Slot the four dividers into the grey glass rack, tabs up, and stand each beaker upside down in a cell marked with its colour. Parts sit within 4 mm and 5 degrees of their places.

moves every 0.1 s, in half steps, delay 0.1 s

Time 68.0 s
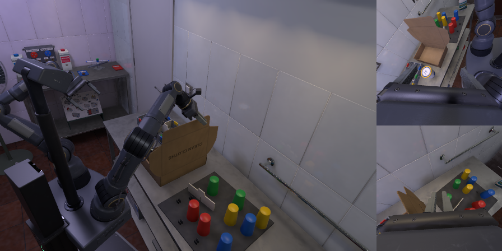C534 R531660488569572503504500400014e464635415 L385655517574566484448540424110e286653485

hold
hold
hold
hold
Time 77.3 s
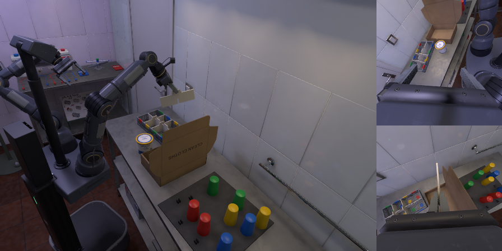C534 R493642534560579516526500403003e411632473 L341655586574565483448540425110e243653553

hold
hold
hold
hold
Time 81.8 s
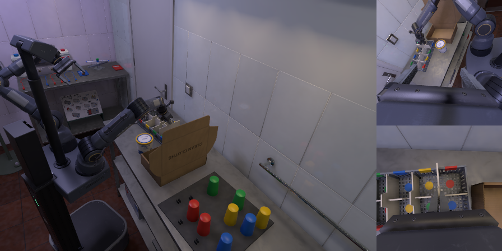C534 R481740603534589530566500425003e446659514 L341655586574566483448540425110e242653554

R499548498
R499532498
R499514498
hold
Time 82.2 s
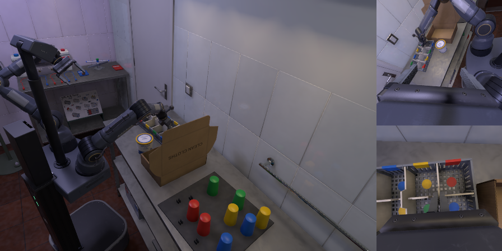C534 R481752603534589530566500425003e447663517 L341655586574566483448540425110e242653554

hold
hold
R501502498500500500511
hold
hold
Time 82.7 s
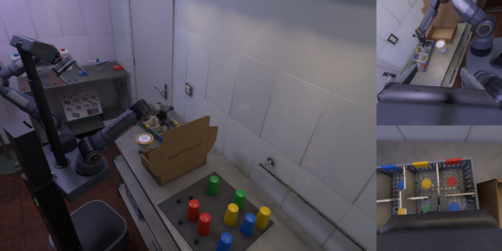C534 R481752603534589530566500425004e447663517 L341655586574566483448540425110e242653554

hold
R498490499
R498476499
R499452498
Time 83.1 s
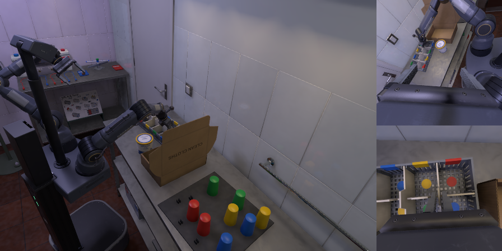C534 R481751603534589530566500425014e447663517 L341655586574566483448540425110e242653554

R501424496
R505402491503502497500
R508388486506508493500
R515384477509512490500
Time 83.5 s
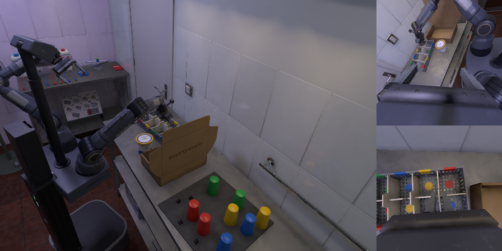C534 R482735602536588531565500424014e445658513 L341655586574566483448540425110e242653554

R520382472510516486500
R523386467510518484500
R524386463511520482500
R528390458512520480500
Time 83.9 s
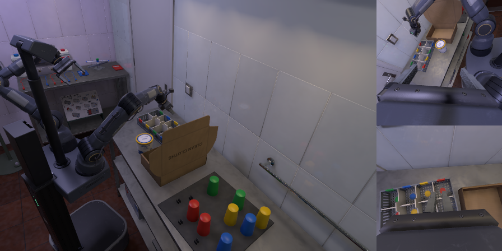C534 R486714597546583532557500418014e438648505 L341655586574566483448540425110e242653554

R531386455512522478500
R533390449512522478500
R533394447510520478500
R534394443510520478500
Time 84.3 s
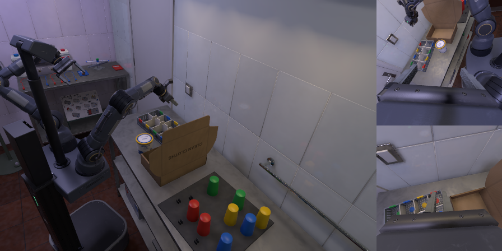C534 R492691588562572530544500410014e430640497 L341655586574566483448540425110e242653554

R534394443508520479500
R534400443505518481500
R531408448505514483500
R525424455504512486500
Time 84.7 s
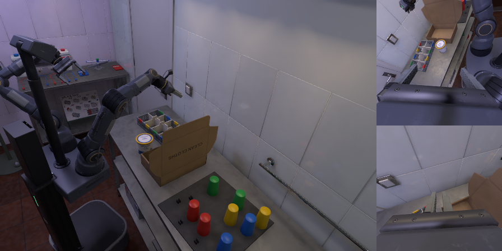C534 R500667575577559524530500405014e423636490 L341655586574566483448540425110e242653554

R517446469502508492500
R509472482501504496500
R504488493
hold
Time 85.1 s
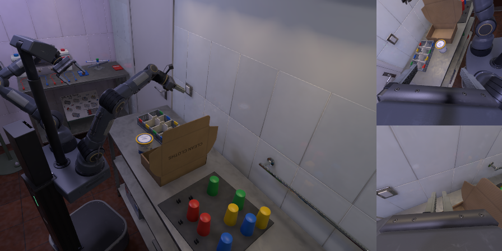C534 R503658570581555521526500403014e421635488 L341655586574566483448540425110e242653554

hold
hold
B499497500
B496490500
B492478501
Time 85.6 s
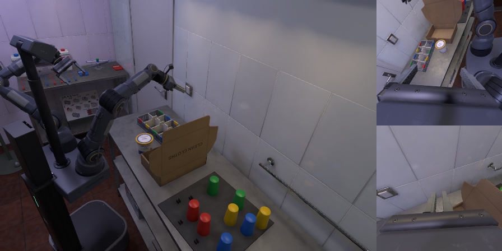C534 R503658570581555521526500403014e421635488 L341655586574565483448540425110e242653554

B488466501
B484456501
B481449501
B478442502
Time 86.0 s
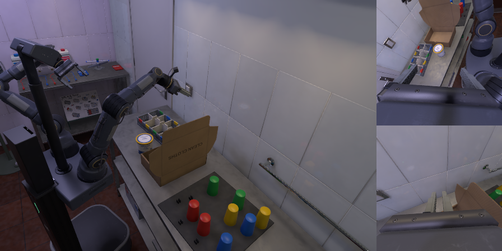C534 R512658556581555521526500403014e428635476 L350655572574566484448540424110e249653543

B477438502
B476436502
B477437502
B478441501
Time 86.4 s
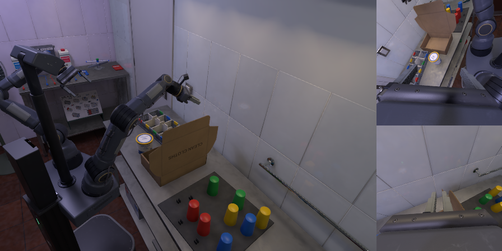C534 R524658537581555522526500403014e443635454 L362655552574565484448540424110e263653519

B480446501
B482452501
B486462501
B489472501
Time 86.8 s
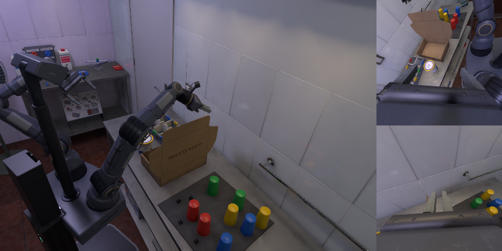C534 R539658515581555522527500404014e456635434 L376655529574566484449540424110e276653498

B494484501
hold
hold
hold
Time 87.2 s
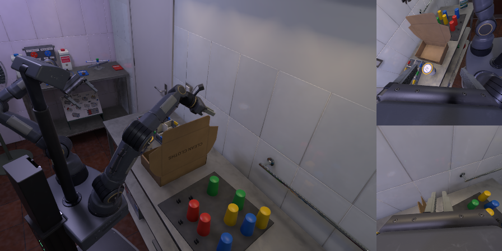C534 R542658510581555523527500404014e461635427 L379655524574566485449540424110e281653491

hold
hold
hold
hold
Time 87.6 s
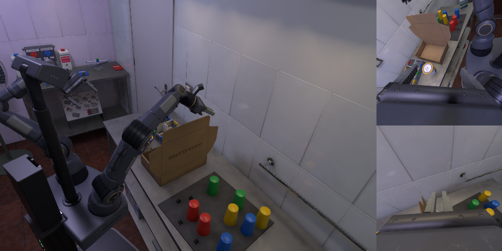C534 R542658510581555522527500404014e460635427 L379655524574566484449540424110e281653491

hold
R501508490500500500540
R504522478499500502540
R509546459499502504540
R511566445499502504540
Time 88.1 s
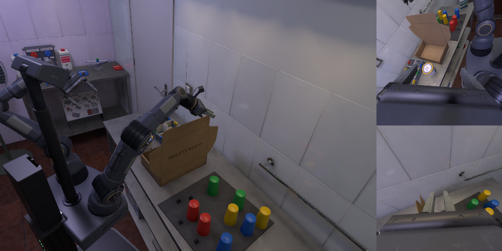C534 R542660508580555522527500404021e460635426 L379655524574566484449540424110e281653491

R513584435498504506528
R512590431498504508500
R514596433499504510500
R513600435499504512500
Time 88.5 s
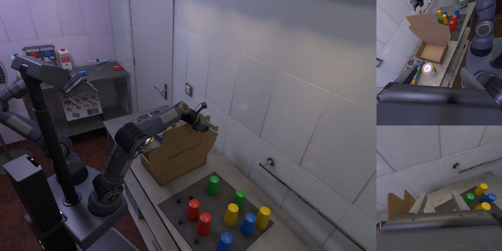C534 R545676497579558520525500403064e456634420 L379655524574566484449540424110e281653491

R512600441497504512500
R509604442497504510500
R508608448497504510500
R508608456497504510500
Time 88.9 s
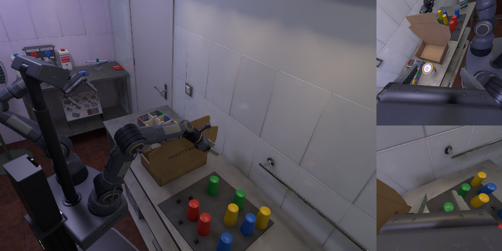C534 R548700483574565517522500402064e456634418 L379655524574566484449540424110e281653491

R506610464497504510500
R504614470498504508500
R503604480498504506500
R501598488
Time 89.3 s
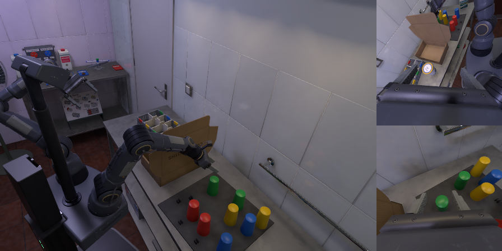C534 R549723476570570513519500402064e462637421 L379655524574566484449540424110e281653491

R499570496
R496542499502500501500
R499518498
hold
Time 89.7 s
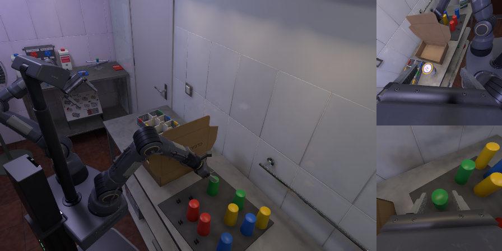C534 R550737475570571513518500402064e470641426 L379655524574566484449540424110e281653491

hold
R498498499
R498500499
R502508501
R506522502
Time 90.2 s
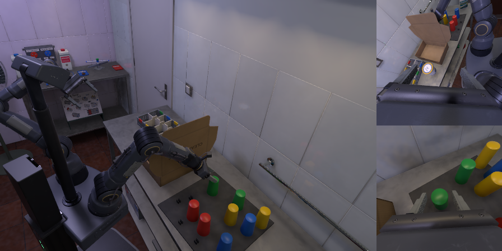C534 R550737475570571513518500402064e470641426 L379655524574566484449540424110e281653491

R512538501
R514548502
R512542501
R508528500
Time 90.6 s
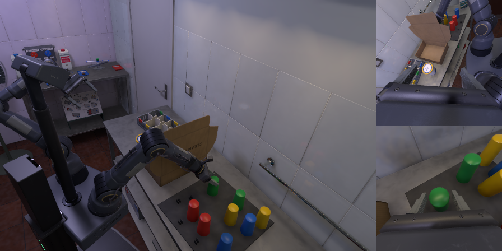C534 R552744476570571513518500402064e476645428 L379655524574566484449540424110e281653491

R504514501
hold
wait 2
R499498498500500500497
hold
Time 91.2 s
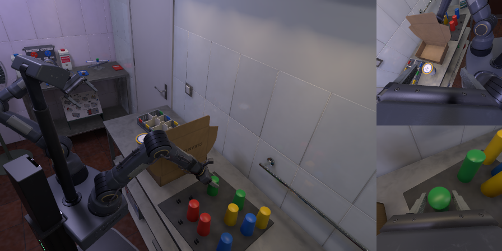C534 R553748476570571513518500402064e479648429 L379655524574566484449540424110e281653491

hold
hold
R498498499500500500497
hold
R498498499500500500497
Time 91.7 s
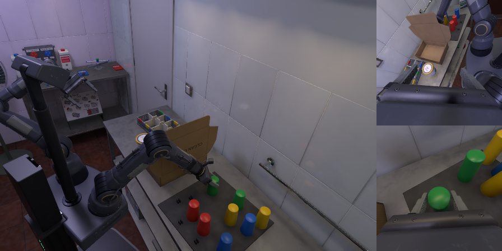C534 R553748476570571513518500402058e479648429 L379655524574566484449540424110e281653491

hold
R499498498500500500497
hold
R501498498500500500497
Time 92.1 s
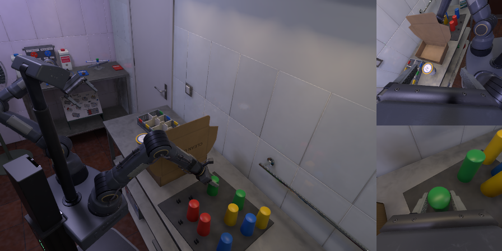C534 R553748476569571513518500402053e479648429 L379655524574566484449540424110e281653491

hold
R498492499
R498478499
R498454499
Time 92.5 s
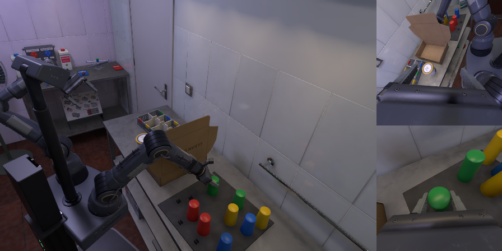C534 R553748476569571513518500402053e478647429 L379655524574566484449540424110e281653491

R498426499e462470479
R498402499
R498390499
R499380504500498500500
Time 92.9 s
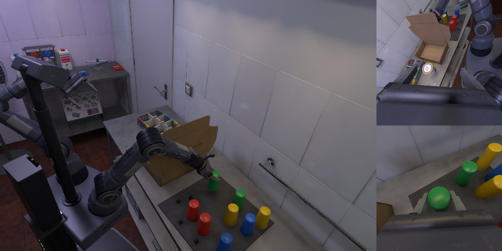C534 R553737476569571513518500402053e471642426 L379655524574566484449540424110e281653491

R499384510500496500500
R500386515500494500500
R501388521500492500500
R500384529500490500500
